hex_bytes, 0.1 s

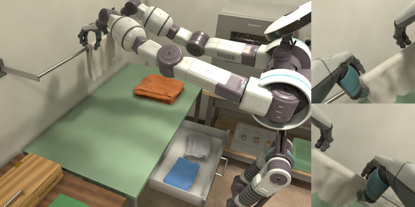R -283 608 1658, -21 97 10, -88 -23 41, 48, tips 21 24 153, 30 93 154, 6 92 154. L -372 608 1469, -20 97 10, 88 22 -42, 48, tips 21 -24 153, 29 -93 154, 6 -93 154. Base. Camera 1938, 1 57 82, 100 -1 0

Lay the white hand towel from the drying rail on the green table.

80080080080080080097180080080080080080080080080080080080080080080097A800800800800800800800800800800800800
